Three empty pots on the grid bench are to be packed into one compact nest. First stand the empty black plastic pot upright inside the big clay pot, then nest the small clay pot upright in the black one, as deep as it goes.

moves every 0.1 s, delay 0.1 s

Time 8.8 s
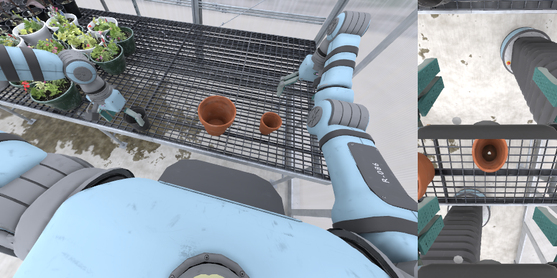C564 R586604346500600500597500474120e571565291 L421614324500600500597500474120e389525284

hold
L499500502501500500500
L495502510505500499500
L489504524512499499500
L484506536518498499500
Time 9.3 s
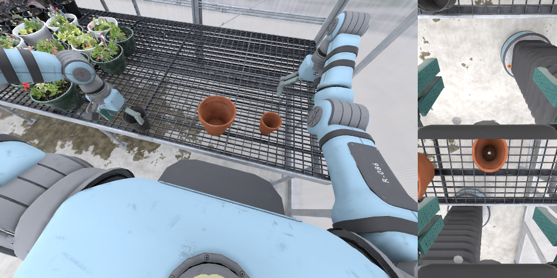C564 R586604346500600500597500474120e571565291 L419614328501600505597500474120e387527283

L480507544522497499500
L478509547524495499500e487562479
L480509544523494500500
L486508536519494502500
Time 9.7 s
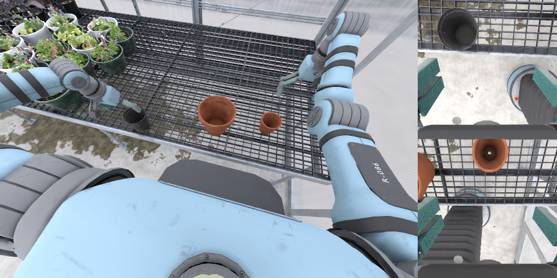C564 R586604347500600500597500474120e571565291 L411618345503594534598504480120e382546276

L492506524513495502500
L497504513508496501500
hold
hold
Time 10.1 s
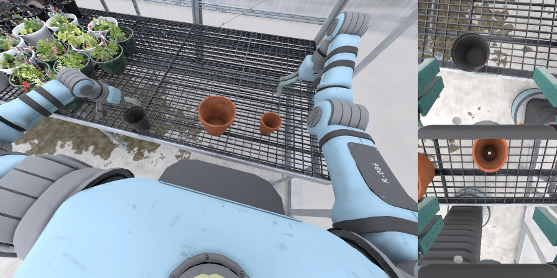C564 R586604346500600500597500474120e571565291 L408620354499588548599508487120e382563272

hold
hold
R509515506511500498460 L498507516508496501460
R518529512521501495460 L497514531515491502460
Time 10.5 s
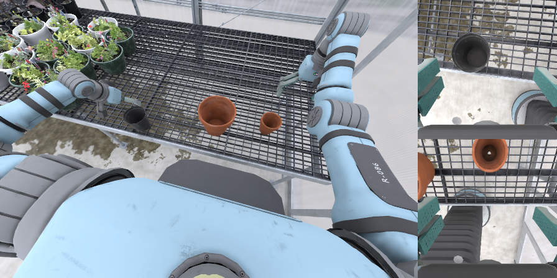C564 R586604347500600502597500474120e571565291 L408620355498587550599509488120e382563272

R523537514527501494460 L499516534517489503460
R524537513529500493460 L500513529515490503460
R524536511530500492460 L501507518509493502460
R521531508530500493476 L501502505504497501472
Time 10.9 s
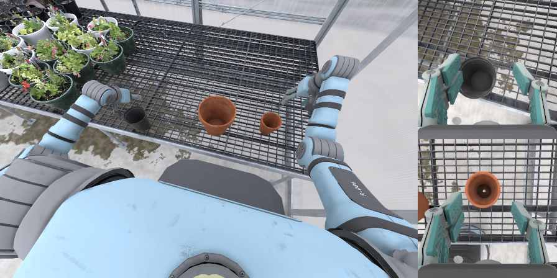C564 R594618352508594534597501474069e574588279 L407626367489576565599512502073e394587273

R518527506528500493500
R515520503523500494500
R509512501514500496500
L500500501
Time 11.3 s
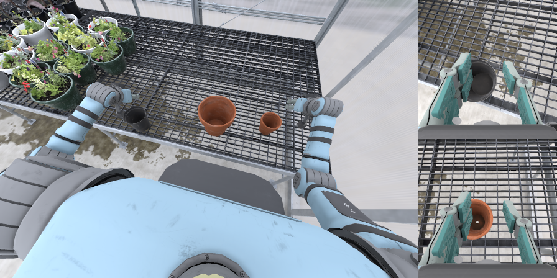C564 R602630355516572568597502475045e575604263 L407627368487573567599513505045e395589273

R501502501502501500500
hold
R500500500500500500500
R500499499
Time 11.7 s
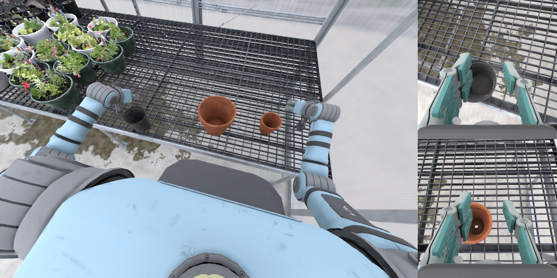C564 R603630355517569570597502474045e575606259 L407627368487573567599513505045e395589273

hold
hold
hold
R500502500 L500501500
R500507500e500508500 L500506500e500507501
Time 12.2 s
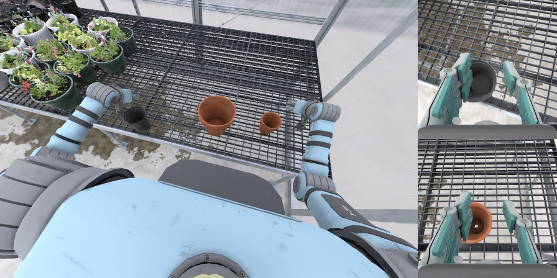C564 R603630355517569570597502474045e575606260 L407627368487573567599513505045e396589273

R500514500e500516500 L500514500e500515501
R500521500e500522500 L500521500e500522500
R500524500e500523499 L500525500e501524500
R500525500e500523499 L500525500e501524500
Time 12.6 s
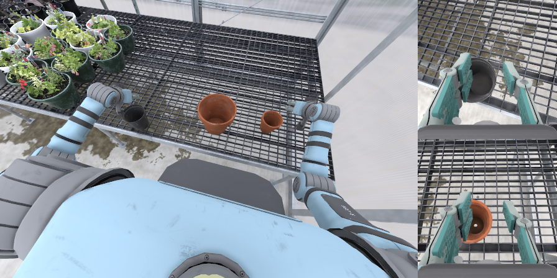C564 R603631355517570570597502474045e575606260 L407627368487573567599513505045e396590273

R500523500e500523499 L500523500e501523500
R500521500e500522500 L500520500e500521501
R500521499e500522500 L500520499e500521500
R500521499e500522500 L500521499e500522500
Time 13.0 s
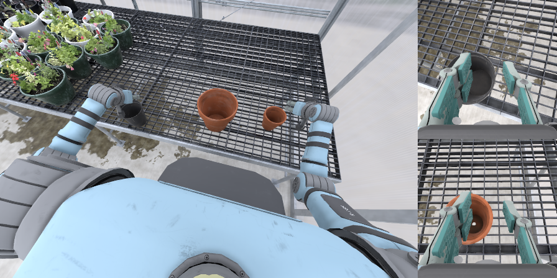C564 R603632355517569570597502474045e575606259 L407628368487573567599513505045e396590273

R500521500e500522500 L500521500e500522500
R500522500e500522500 L500522500e501523501
R500519500e500521500 L500519500e499520501
R500512500e501519501 L500512500e497516502
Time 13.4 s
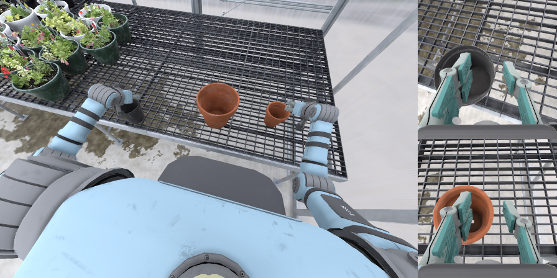C564 R603632355517569570597502474045e575606259 L407628368487573567599513506045e396590273

R500505500 L500505500
hold
hold
hold
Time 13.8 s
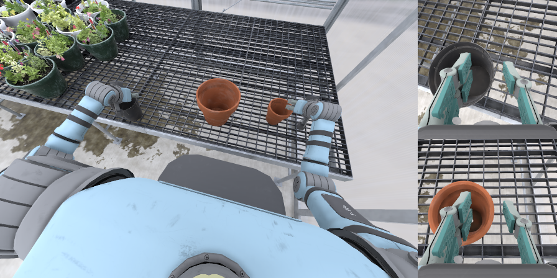C564 R603629355517569570597502474045e575606260 L407626368487573567599513505045e395589273

hold
L499511504
L499521508
L499523509
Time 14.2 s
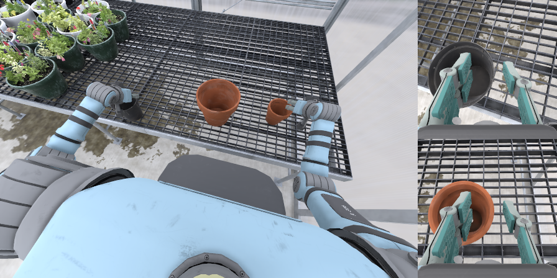C564 R603630355517569570597502474045e575606260 L407627369487573567599513505045e396590273

L499521507
L499517505
L499513504
L499510502
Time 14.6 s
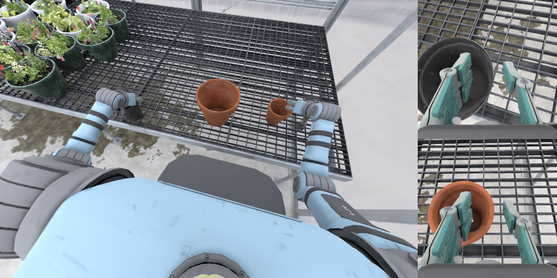C564 R603630355517570570597502474045e575606260 L406637372487573567599513505045e402596275

L500507501
hold
L500501501
hold
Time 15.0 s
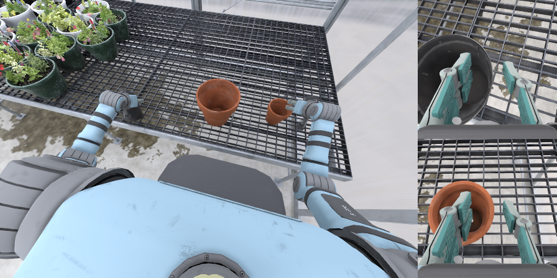C564 R603630355517569570597502474045e575606260 L406640373487573567599513505045e404598275

L500500500500500500460
L500500499500500500460
L500500499500500500460
hold
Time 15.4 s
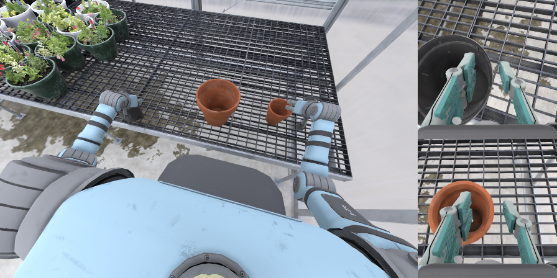C564 R603630355517569570597502474045e575606260 L406640373487573567599513505034e404598275

hold
hold
hold
hold
L501487500
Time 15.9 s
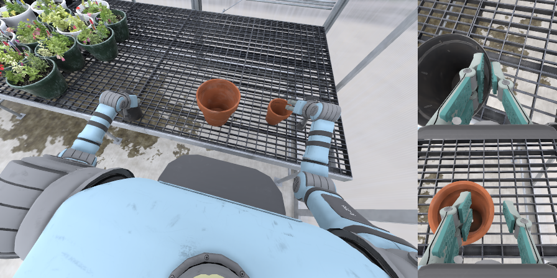C564 R603630355517569570597502474045e575606260 L406640373487573567599513505009e404598275

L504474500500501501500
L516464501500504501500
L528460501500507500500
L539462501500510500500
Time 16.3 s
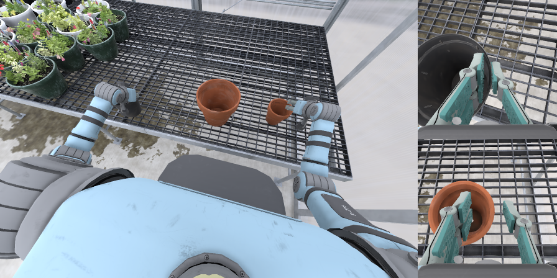C564 R603630355517569570597502474045e576606260 L411628373489573567599513502009e402595276

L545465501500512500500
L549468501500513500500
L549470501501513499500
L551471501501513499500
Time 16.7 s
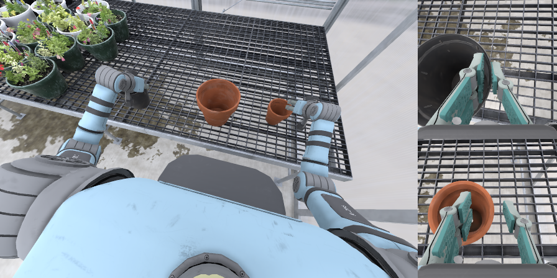C564 R603630355517569570597502474045e575606260 L427616373498574567598514488009e407596282

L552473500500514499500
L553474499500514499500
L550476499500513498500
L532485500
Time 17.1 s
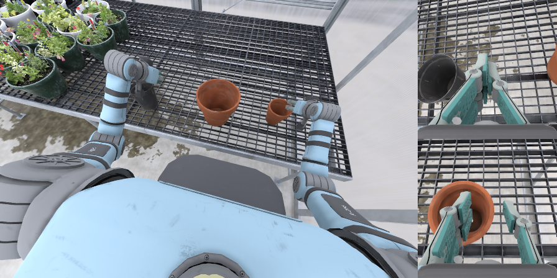C564 R603630355517569570597502474045e575606260 L450603373513573567594513468000e421599292

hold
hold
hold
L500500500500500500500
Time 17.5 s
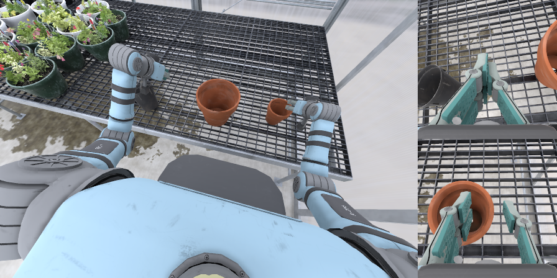C564 R603630355517569570597502474045e575606260 L456601373516573566593512464000e428600295

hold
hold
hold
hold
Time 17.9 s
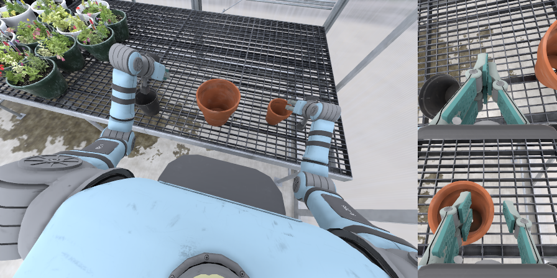C564 R602630355517570570597502474045e575606260 L456601373516573566593512464000e428600295

hold
hold
L487512499500498500540
L475524498500495500540
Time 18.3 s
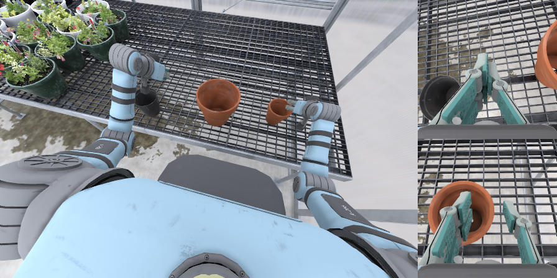C564 R603630355517569570597502474045e575606260 L456601373516573566593512464000e429600295

L469531498500494500540
L467533498500494501536
L466533498500494501500
L468531497500494500500
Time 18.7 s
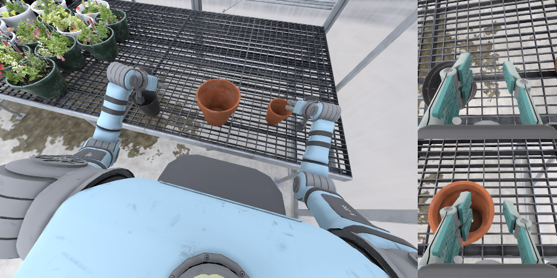C564 R603630355517569570597502474045e576606260 L443614373510574567595512472045e418601286

L471529497500495500500
L476524497500495501500
L485515498
hold
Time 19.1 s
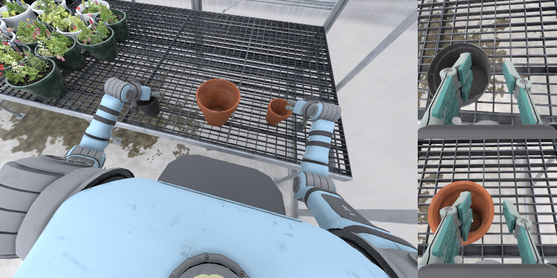C564 R603630355517569570597502474045e575606260 L432625372506574567597512478045e409600279

hold
hold
hold
L500511505
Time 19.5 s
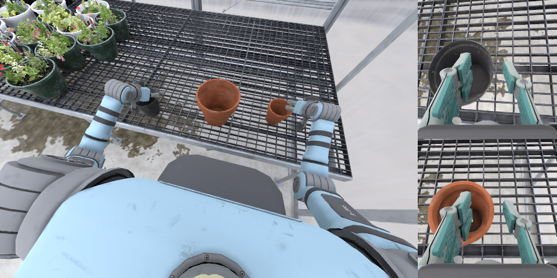C564 R603630355517569570597502474045e575606260 L431626372505574567597513480045e408600278

L500521509
L501524509
L502522507
L501518505
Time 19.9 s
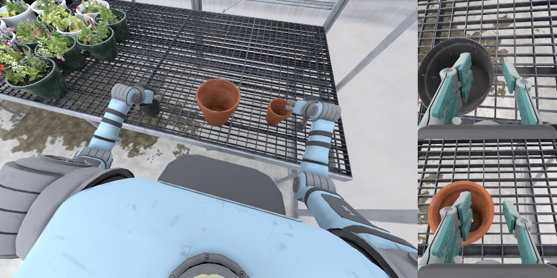C564 R603630355517569570597502474045e575606260 L431634375505574567597513479045e413603279

L500514504
L500510502
L500507501
L500503501
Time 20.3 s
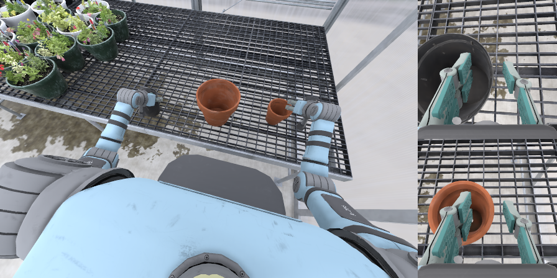C564 R603630355517569570597502474045e575606260 L431640377505574567597513479045e416604279

hold
hold
L500500500500500500460
L500500500500500500460
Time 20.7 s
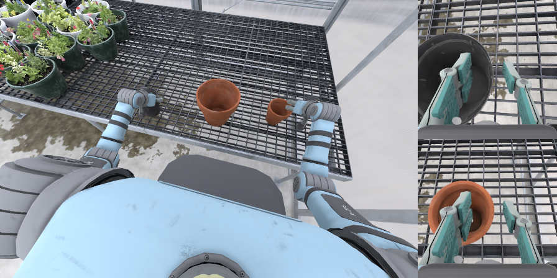C564 R603630355517569570597502474045e575606260 L431640377505574567597513479045e417605279

L500500499500500500460
L500500499500500500466
hold
hold
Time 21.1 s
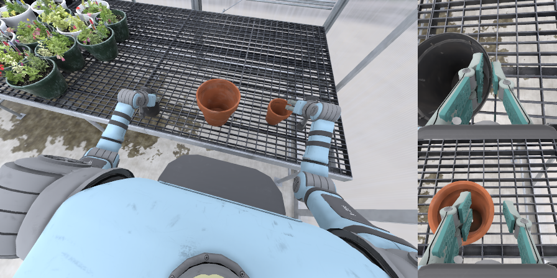C564 R603630355517569570597502474045e575606260 L431641377505574567597513479011e417605279

hold
hold
L500488500
L502475500
L511465500500503500500
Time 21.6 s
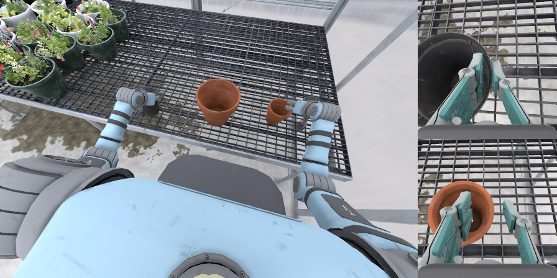C564 R603630355517570570597502474045e575606260 L431639377505574567597512480011e416604279

L521459499500505500500
L529456498501507500500
L535459498501509500500
L540461498500510500500
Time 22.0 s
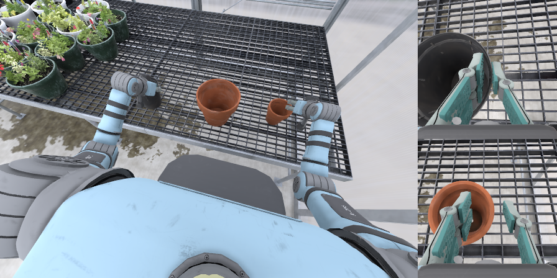C564 R603630355517569570597502474045e575606260 L440621376509574567595513473011e417602284

L541464498500511500500
L543465497500511499500
L543467497500511499500
L544467496500511498500
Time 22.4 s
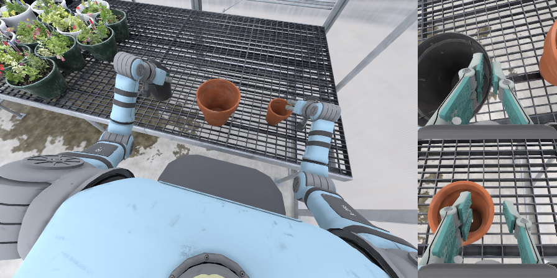C564 R603630355517570570597502474045e575606260 L455608375518574565591512461011e427601293

L547468496500511497500
L547471495499511497500
L548473494498511496500
L550478493497512496500
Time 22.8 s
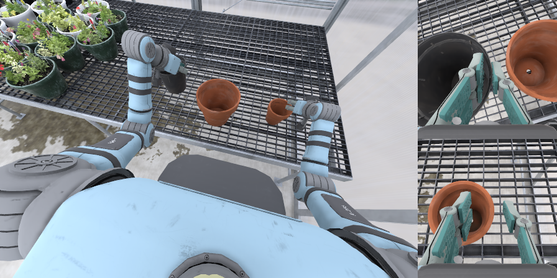C564 R603630355517570570597502474045e575606260 L474595373529574560585509448011e444598302

L551482492498512496500
L551488491498512496500
L552493489497513496500
L552498489498513497500
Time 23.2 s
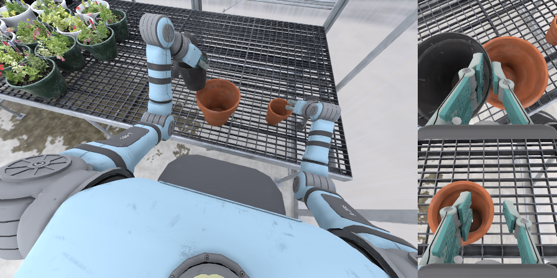C564 R603630355517570570597502474045e575606260 L498587369544575549573502432011e461593306

L549501489499512498500
L543503490499511499500
L532504492500508499500
L518502495500505499500
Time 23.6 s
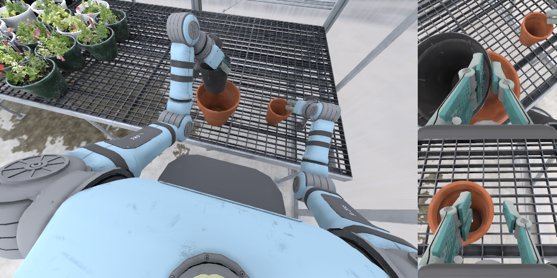C564 R602630355517570570597502474045e575606260 L517588365553575539561498421011e475590304

hold
hold
hold
L499500500501500500500
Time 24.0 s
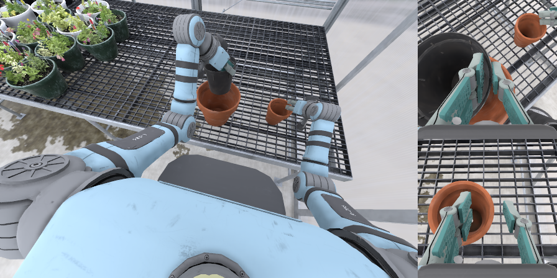C564 R603630355517570570597502474045e575606260 L521589364555575537559498419011e478589303

hold
L499508497
L497522494
L496534492
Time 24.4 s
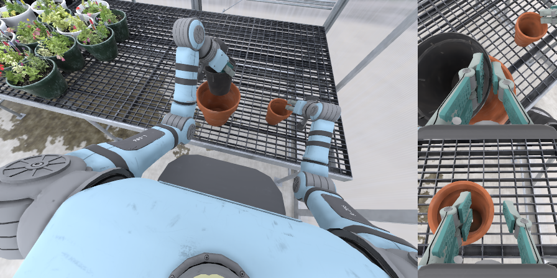C564 R602630355517570570597502474045e575606260 L520591364555575538559498419011e478590302

L495541492
L495543493
L496541494
L498537496
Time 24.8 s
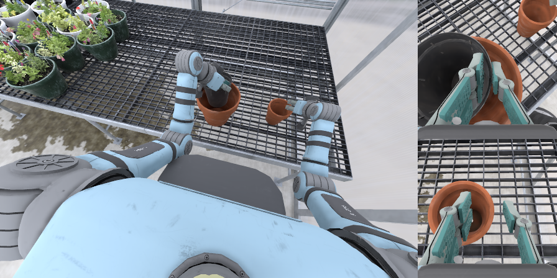C564 R603630355517570570597502474045e575606260 L519609361555574538559498419011e475600293

L499534497
L499531498
L499527499
L499524499
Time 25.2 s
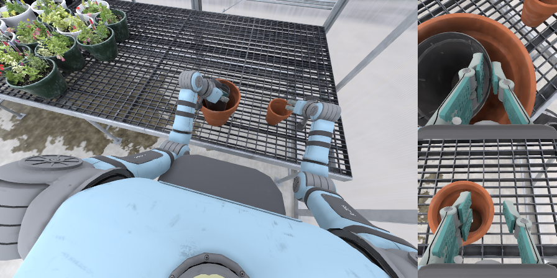C564 R603630355517570570597502474045e575606260 L518622360555574538558498419011e472606286

L499520499
L499518499
L500514500
L499511500
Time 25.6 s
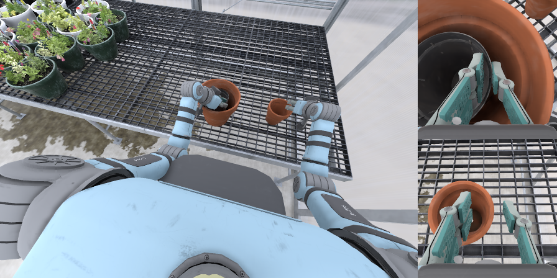C564 R603630355517570570597502474045e575606260 L518631360555574538558498419011e471608283

L499509501
L498506501
hold
hold
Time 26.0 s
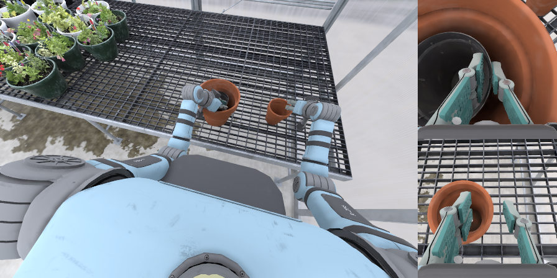C563 R602630356517569570597502474045e575606260 L518635360555574538558498419011e470609283

hold
L498501503499499500513
hold
L499500502
hold
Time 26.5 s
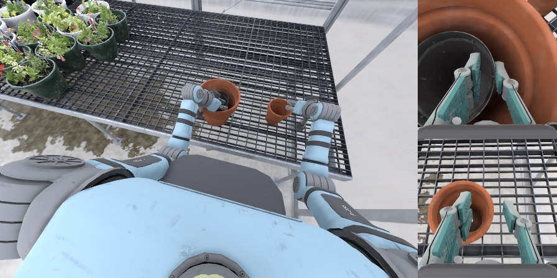C564 R602630355517569570597502474045e575606260 L518635360555575538559497419024e470609283

hold
L500499499
hold
hold
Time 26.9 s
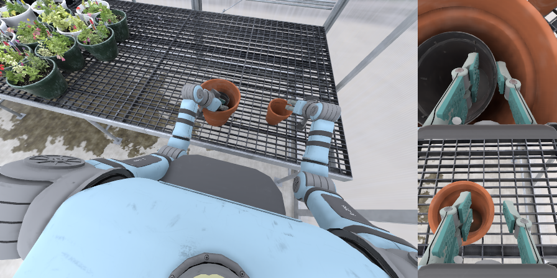C564 R603630355517569570597502474045e575606260 L518635360555575538559497419024e470609283

hold
L498490499
L496477498
L493465495
L488457492
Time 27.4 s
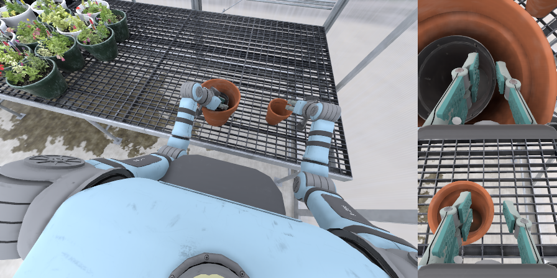C564 R603630355517570570597502474045e575606260 L517631359555575538559497419024e470609283

L483455492500499500500
L477456495500497501540
L469469507501492501540
L460481520503486500540
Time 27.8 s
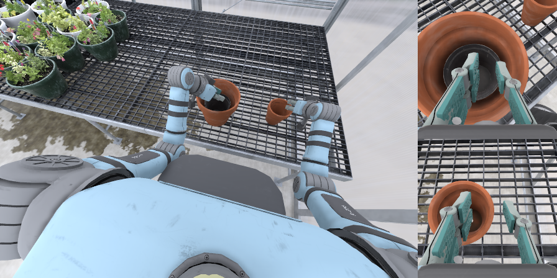C564 R603630355517569570597502474045e575606260 L510612357553575540561499421027e468607288

L455490529504482500540
L454494532504481500540
L454496532505480500540
L454496531505480500500
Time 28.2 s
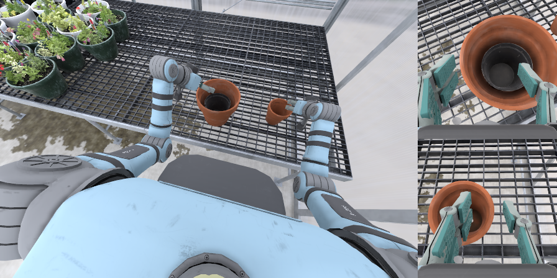C564 R603630355517569570597502474045e575606260 L493607367542572554578502437094e456606293

L454497531505480499500
L455498530506480499500
L454498530506480499500
L453498530506480499500
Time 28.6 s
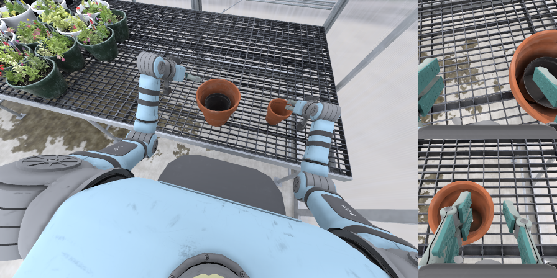C564 R603630355517569570597502474045e575606260 L473606380526568569592504462120e444604295

L452498530507480498500
L453497529507480497500
L458497525506482497500
L464498520505484498500
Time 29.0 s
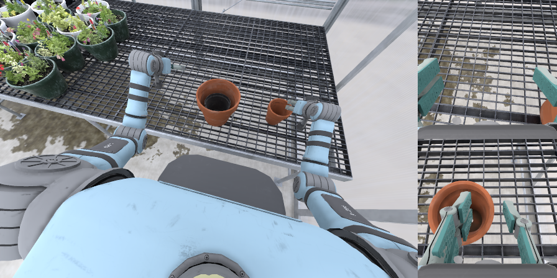C564 R603630355517569570597502474045e575606260 L454605393508561579599502489120e437600298

L477498512504490499500
L492499504
hold
L500500500500499501500
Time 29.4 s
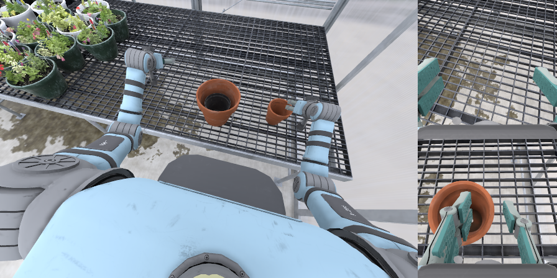C564 R603630355517569570597502474045e575606260 L444604399498558582600499503120e434598299

hold
hold
R501509505
R503519510
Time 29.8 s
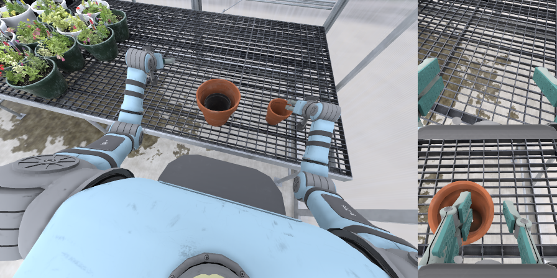C564 R603630355517569570597502474045e575606260 L444604399497557582600500504120e435598299

R503521511
R502519509 L501500500
R501515506
R501513504
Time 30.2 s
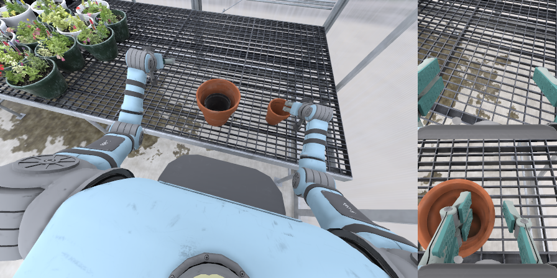C564 R604637359517570570597502474045e575604263 L444604399497557582600500504120e435598299

R501509502
R501506501
R500503501
R500501500
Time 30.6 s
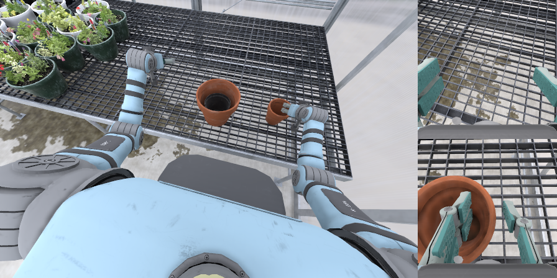C564 R604643361517569570597502474045e575603264 L444604399497557582600500504120e435598299

hold
R500500500500500500460
R500500500500500500460
R500499500500500500460
